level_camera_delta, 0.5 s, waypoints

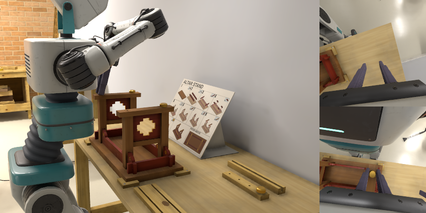R -249 243 1334, -23 97 -12, -45 0 89, 27. L -311 335 1650, 0 100 1, -30 -1 95, 49. Base. Camera 494, 0 22 97, 100 -1 0

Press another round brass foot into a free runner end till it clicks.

R499502500500500500514 L500500500500500500500
